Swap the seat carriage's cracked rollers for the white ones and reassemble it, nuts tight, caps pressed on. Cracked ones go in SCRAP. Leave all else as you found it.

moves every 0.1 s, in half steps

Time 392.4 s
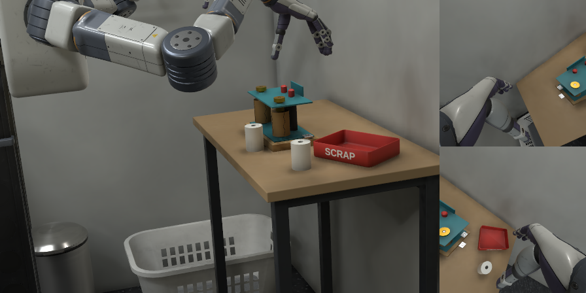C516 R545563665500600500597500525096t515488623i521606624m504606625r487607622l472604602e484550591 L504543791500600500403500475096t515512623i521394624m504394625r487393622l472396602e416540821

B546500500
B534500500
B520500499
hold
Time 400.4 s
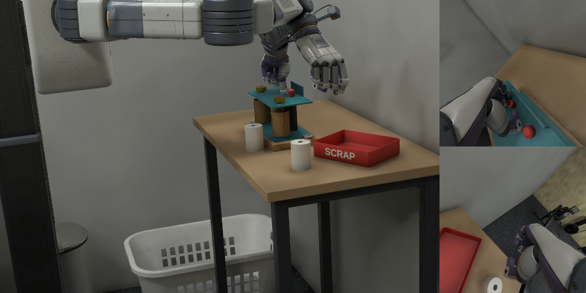C516 R557586651500600500549500413016t517525607i517569608m506544575r490540566l478539559e504535600 L536603738500600500497500400015t517474606i517432608m506457574r490460566l478461560e481536771

L496498499500496500500
Li500505500
Lt500498500i500505500
Li500505500
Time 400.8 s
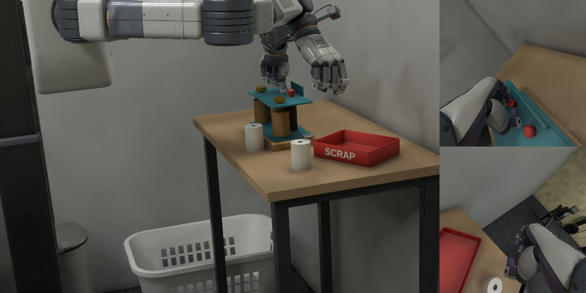C516 R557586651500600500549500413016t517525607i517569608m506544575r490540566l478539559e504535600 L536603738500600500499500400007t518469607i518438608m506457574r490460566l478461560e481536771

Lt500498500i501505500
Lt500497500i500500499
Lt500500499i500501499
Lt500494496i501508496m500500499r500500499l501500499
Lt501487493i503515492m500500497r500500497l501500497
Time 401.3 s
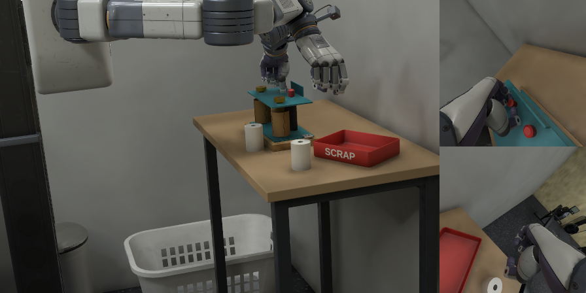C516 R557586651500600500549500413016t517525607i517569608m506544575r490540566l478539559e504535600 L536603738500600500499500400004t517467606i518440607m506457573r490460565l479461559e481536771

Lt502482490i504519488
Li504518489m500500497r500500497l501500497
Lt502483491i503517490m500500497r500500497
Lt502488494i503514493m500500497r500500497l500500498
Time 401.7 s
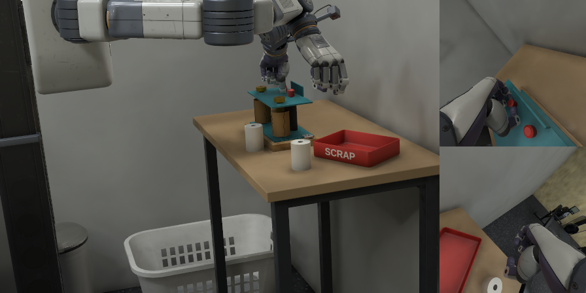C516 R557586651500600500549500413016t517525607i517569608m506544575r490540566l478539559e504535600 L536603738500600500499500400003t518467606i518441608m506457570r490460562l479461556e481536771

Lt501492496i502511495m500500497r500500497l500500498
Li502510495m500500497r500500497l500500498
Lt501490495i502511494m500500497l500499498
Lt501488494i502513493m500500497r500499498l500499498
